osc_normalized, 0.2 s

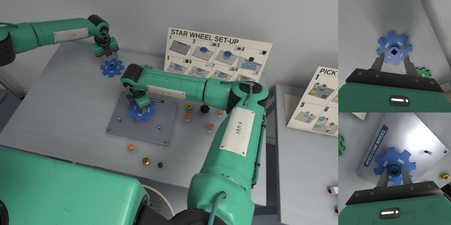R 512 5 72, 1 -1 -100, -70 -71 0, 35. L 746 237 55, 0 0 -100, 65 -76 0, 58. Base. Camera 116 -201 825, 46 10 -88, 22 -98 1

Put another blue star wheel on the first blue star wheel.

[-0.001, -0.002, -0.023, 0.000, 0.000, 0.000, 1.00, 0.000, 0.000, 0.000, 0.000, 0.000, 0.000, -0.05, 0.000, 0.000, 0.000]
